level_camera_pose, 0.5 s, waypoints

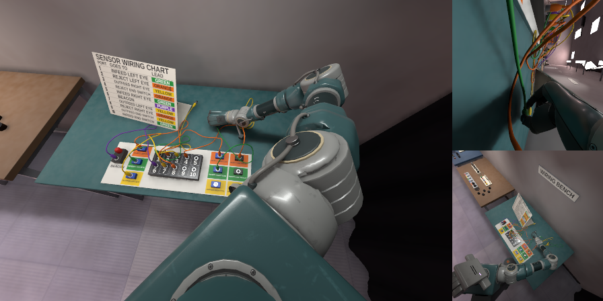R -74 675 527, -32 63 71, -93 -7 -36, 1, tips 13 34 124, 16 58 125, 7 44 67, -9 40 59, -21 40 54. Base. Head -44 64. Camera 695, 0 90 44, 100 0 0
R481669382468563571407493464001t500500500i500500500m500500500r500500500l500500500 B500500500 E500500

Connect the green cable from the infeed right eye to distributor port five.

R479657383479562576403494478000t502511497i502490497m500501496r499501498l500501498
